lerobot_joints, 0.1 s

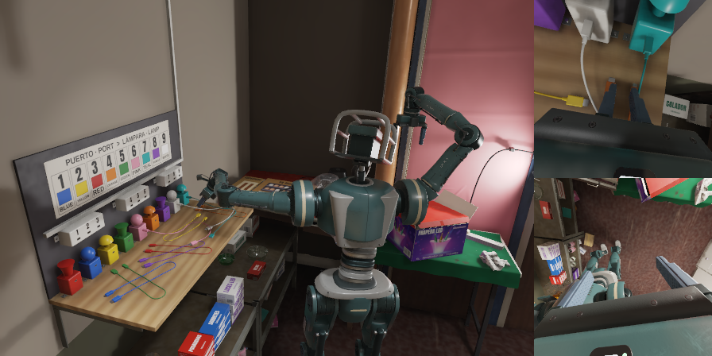R joints 2 143 34 89 -31 112 -152, 303 -285 415, 0 0 -100, 0 -100 0, 110. L joints 78 68 -80 62 53 -73 69, 520 676 32, 20 55 -81, 94 -34 0, 24. Torso joints 496. Base. Camera -1227 399 827, 94 -4 -35, -4 -100 0
{"right_j1.pos": 2.0, "right_j2.pos": 143.2, "right_j3.pos": 33.8, "right_j4.pos": 89.5, "right_j5.pos": -31.0, "right_j6.pos": 111.5, "right_j7.pos": -151.6, "right_grip.pos": 100, "left_j1.pos": 78.1, "left_j2.pos": 67.7, "left_j3.pos": -79.6, "left_j4.pos": 61.6, "left_j5.pos": 53.2, "left_j6.pos": -72.7, "left_j7.pos": 69.3, "left_grip.pos": 22, "t1.pos": 495.8, "forward.pos": 0.0, "left.pos": 0.0, "turn_left.pos": 0.0}

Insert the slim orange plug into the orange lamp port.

{"right_j1.pos": 2.0, "right_j2.pos": 143.2, "right_j3.pos": 33.8, "right_j4.pos": 89.5, "right_j5.pos": -31.0, "right_j6.pos": 111.5, "right_j7.pos": -151.6, "right_grip.pos": 100, "left_j1.pos": 78.4, "left_j2.pos": 64.5, "left_j3.pos": -79.3, "left_j4.pos": 58.0, "left_j5.pos": 52.7, "left_j6.pos": -72.7, "left_j7.pos": 68.7, "left_grip.pos": 22, "t1.pos": 495.8, "forward.pos": 0.0, "left.pos": 0.0, "turn_left.pos": 0.0}
